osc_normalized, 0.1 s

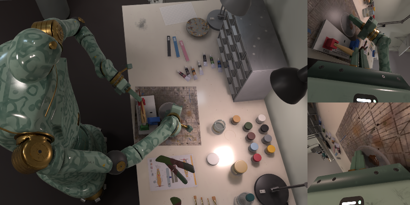R 612 79 17, 27 69 -67, -24 -62 -74, 0. L 425 97 114, 72 -54 -43, 7 -56 82, 4. Base. Camera 422 -522 1354, 5 43 -90, 100 -6 3

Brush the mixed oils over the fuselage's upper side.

[0.000, 0.000, 0.000, 0.000, 0.000, 0.000, 1.00, 0.000, 0.018, -0.001, 0.000, 0.000, 0.000, 1.00, 0.000, 0.000, 0.000]
